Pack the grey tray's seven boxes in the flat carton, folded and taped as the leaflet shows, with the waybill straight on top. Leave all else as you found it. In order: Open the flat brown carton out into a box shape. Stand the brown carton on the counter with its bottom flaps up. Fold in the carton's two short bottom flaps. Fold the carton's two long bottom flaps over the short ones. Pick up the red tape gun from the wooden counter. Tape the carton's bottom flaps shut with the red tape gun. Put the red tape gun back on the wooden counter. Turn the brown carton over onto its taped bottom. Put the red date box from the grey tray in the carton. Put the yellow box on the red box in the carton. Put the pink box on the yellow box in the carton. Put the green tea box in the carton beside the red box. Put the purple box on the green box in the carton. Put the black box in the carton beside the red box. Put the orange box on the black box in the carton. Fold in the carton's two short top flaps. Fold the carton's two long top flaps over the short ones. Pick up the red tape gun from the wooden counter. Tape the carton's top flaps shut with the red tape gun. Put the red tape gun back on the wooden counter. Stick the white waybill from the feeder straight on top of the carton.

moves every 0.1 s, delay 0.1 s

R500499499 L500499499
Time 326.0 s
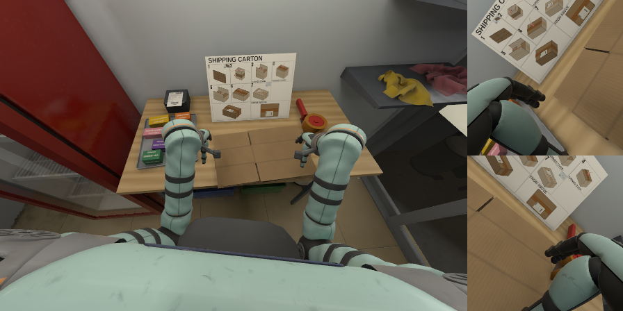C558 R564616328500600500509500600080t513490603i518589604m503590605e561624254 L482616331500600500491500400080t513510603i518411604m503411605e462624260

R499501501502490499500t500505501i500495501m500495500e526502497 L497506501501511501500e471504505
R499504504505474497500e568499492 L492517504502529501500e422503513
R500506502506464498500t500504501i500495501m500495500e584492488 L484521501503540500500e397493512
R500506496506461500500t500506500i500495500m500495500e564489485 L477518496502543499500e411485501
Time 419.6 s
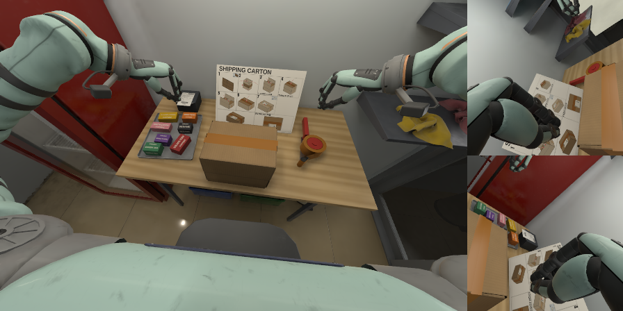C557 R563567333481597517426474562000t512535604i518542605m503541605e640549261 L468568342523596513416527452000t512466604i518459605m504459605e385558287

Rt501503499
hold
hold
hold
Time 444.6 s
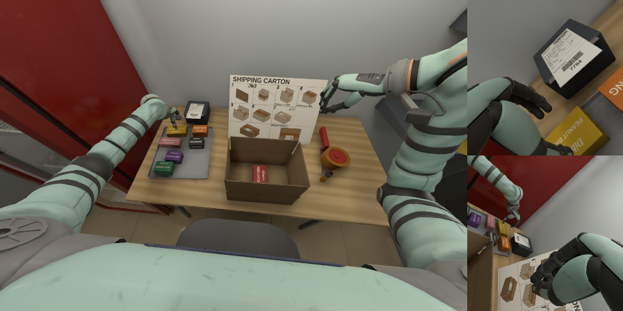C557 R562567328480597517426474562000t510534603i518541605m503542605e608595281 L437639391500600501501501400043t513490605i518435605m503434605e412593298

L543463470499521500500t500500499i500504500m500504500
L546465468499523499500t499498500i500504500m500504500
L546465468499523499500t500496500i500505500
L545465468499522500500t500495500i500504500m500504500
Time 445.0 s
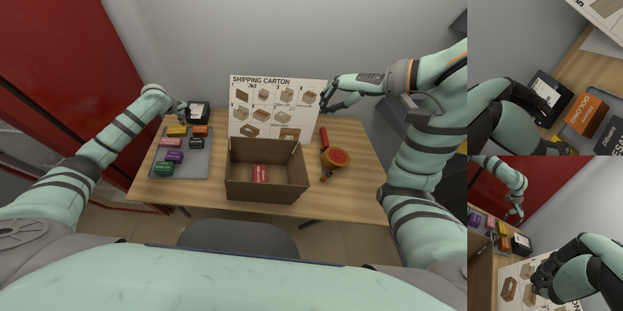C557 R562567329480597517426474562000t510535604i518541605m503542605e608595281 L455624378500600501469501405033t513486604i517441605m503439605e407592296

L545465468499523500500t500496500i500504500m500504500
L546465468499523499500t500496500i500504500m500504500
L547466468499523499500t500496500i500504500m500504500
L549472466499524500500t500496500i500504500m500504500
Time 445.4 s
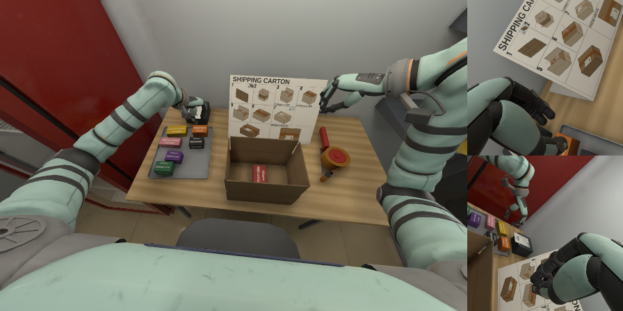C557 R562567329480597517426474562000t510535604i518541605m503542605e608595281 L475609365500600501439501420024t513481604i517446605m503443605e407587299

L550479465499525500500t500496500i500504500m500504500
L551487464499526499500t500496500i500505500m500504500
L553493463499526499500t500496500i500505500m500504500
L554496462499526500500t500496500i500505500m500504500
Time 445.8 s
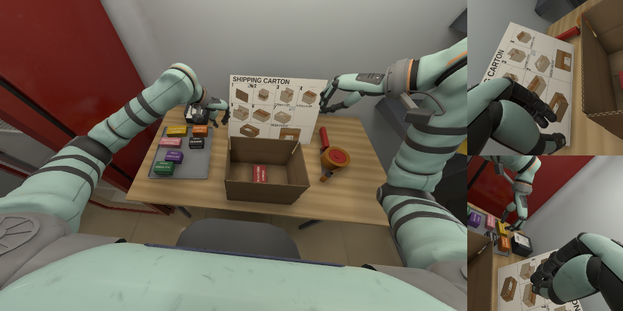C557 R562567329480597517426474562000t510535604i518541605m503542605e607595281 L494602351499600501417500444016t513477604i517450605m503447605e415584306

L554498462500526500500t500496500i500505500m500504500e539504513
L553498463500526499500t500496500i500505500m500505500e542505510
L551500463499526499500t500496500i500504500m500505500e543504508
L545512467499523499500t500496500m500505500
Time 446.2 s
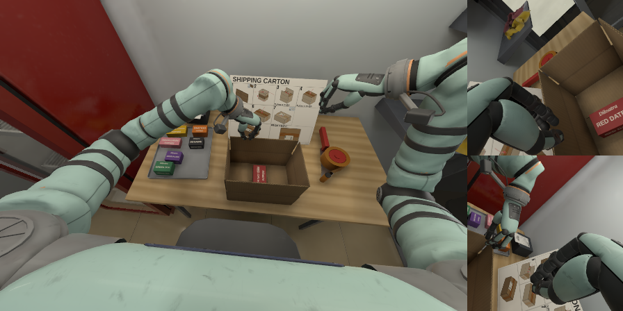C557 R562567329480597517426474562000t510535604i518541605m503542605e607595281 L521602334499600501401500485005t513472604i517456606m503453605e431585312

L536528474500518499500t499496500m500505500
L520543485500510499500t499496500m500503500
L505553494t500496500
L499558498t500495500e502533475
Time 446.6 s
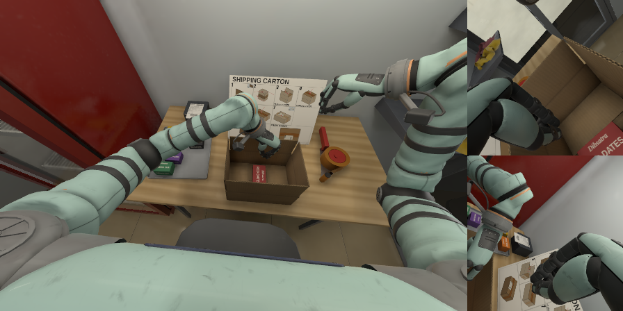C557 R561567329480597517426474562000t510535604i518541605m503542605e607595281 L534617325500600500400500508000t513468604i517458606m503458605e444592310

L498557499t500495500e503530475
L498549499501500500500t501494498i500505498m500502499e503523479
L498539499t501494498
L499528499t501497499i500504499m500501500
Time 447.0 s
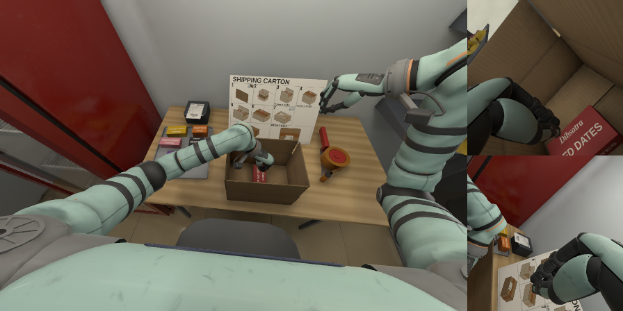C557 R562567329480597517426474562000t510535604i518541605m503542605e607595281 L534640325500600500400500508000t513465605i518458606m503458605e445604300

L499518500t501497499m500501500
L499508500
L498502499
hold
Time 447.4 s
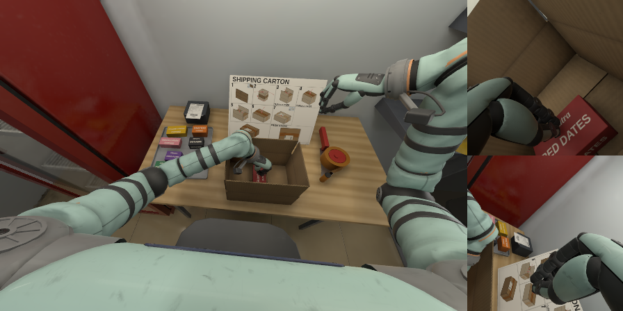C557 R562567329480597517426474562000t510535604i518541605m503542605e607595281 L534647325500600500400500508000t513466605i518458606m503459605e446607297

L499498499
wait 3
L498498499
hold
hold
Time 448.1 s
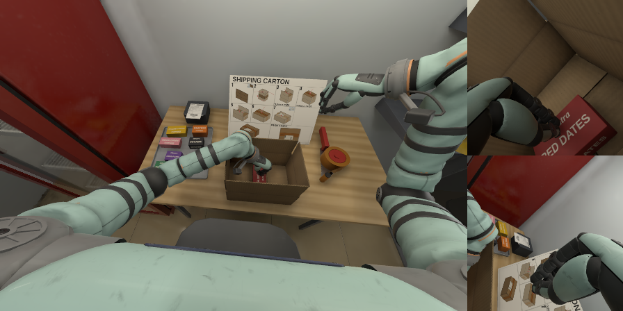C557 R562567329480597517426474562000t510535604i518541605m503542605e607595281 L534647325500600501400500508000t513466604i518458606m503459605e445607297

hold
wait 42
L499475499
L499451499t500505501i500495502m500492502
L499439499t500522502i501477503m499475503
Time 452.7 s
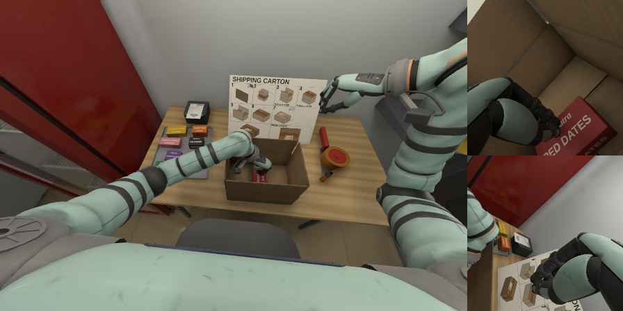C557 R562567329480597517426474562000t510535604i518541605m503542605e607595281 L533646325500600500400500508000t513466604i518458606m503459605e445606298

L498434500t500535500i501466501m500467501e499472525
L492435504499497500500t500532499i500465499m501468499e496470524
L483441509499492500500t500521498i499474497e488469521
L467461520499484500500i499487497m501489498e473479510
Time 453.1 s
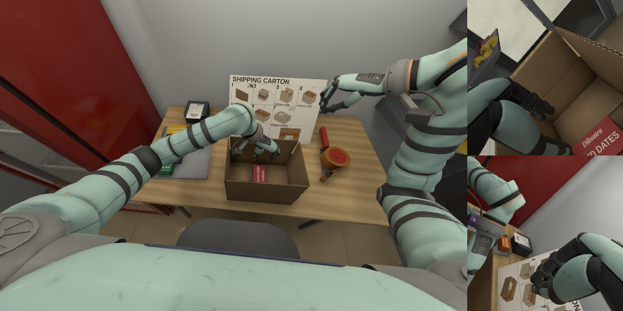C557 R562567329480597517426474562000t510535604i518541605m503542605e607595281 L532616326500600501400500506050t513493606i519432609m503429607e443594308

L451483531500477500500i500494498
L444495536500474500500i500496498
L443498537500473500500i500496498
L443499537500473500500i500496498e464498487
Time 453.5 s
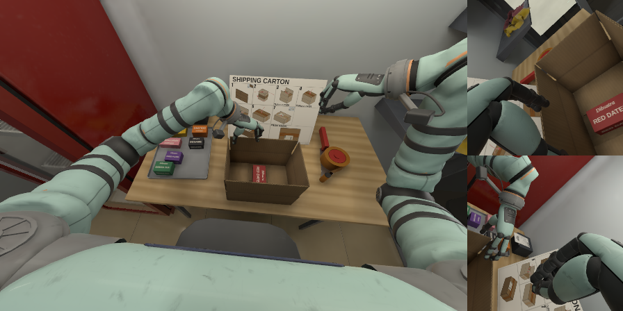C557 R561568329480597517426474562000t510535604i518541605m503542605e607595281 L517606336500600500402500479069t513503605i518422607m504419605e427588309

L444500537500473500500i500496498e469499486
L446505536500474501500i500497498e473499486
L448511534500475501500i500497498e478501486
L450519532501476501500i500497498e484506485
